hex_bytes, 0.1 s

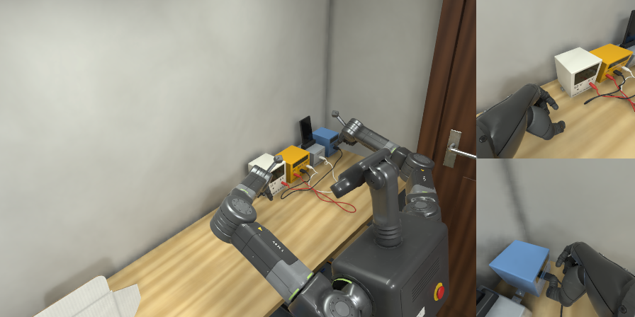R 392 942 1639, -41 82 39, 69 0 72, 11, tips 17 28 107, 18 65 108, 7 44 67, -10 42 58, -22 40 54. L 38 918 1239, 40 89 23, 59 -5 -80, 15, tips 15 -26 125, 15 -68 126, 6 -43 74, -10 -41 66, -22 -39 60. Base. Camera 1012, -4 52 86, 100 7 0

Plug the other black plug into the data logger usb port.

8037FE7CC800800800E288008008008008008008007FA8228017DC815800800800800800800800800800D84800800800800800800800800800800800800800800800800800800
